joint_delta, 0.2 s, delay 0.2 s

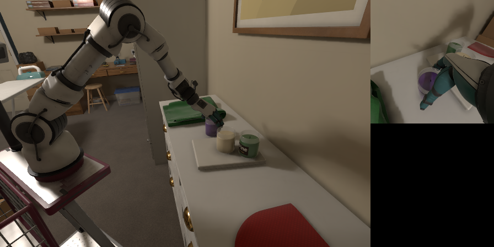R joints 49 43 34 108 82 -50 -17, 839 -449 76, 42 -8 -91, -20 -98 -1, 96, tips 15 -12 123, 21 102 125, 4 106 125, -13 107 122. Camera 74 -806 497, 73 50 -46, 54 -84 -5

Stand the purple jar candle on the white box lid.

R497522502490482492512500t500500501i501506499m500500500r501499500
